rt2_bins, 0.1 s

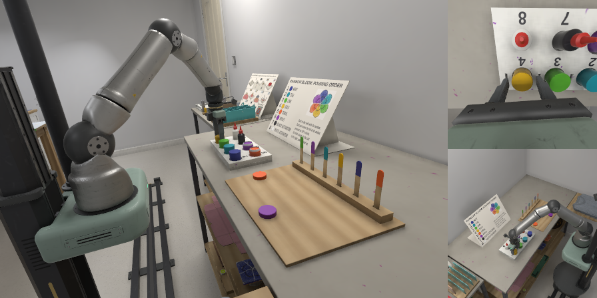R 478 398 61, 0 0 -100, 7 -100 0, 58. Base. Camera 208 -686 383, 24 91 -33, 95 -29 -11

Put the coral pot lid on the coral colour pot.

0 129 124 138 128 128 128 111 128 128 128
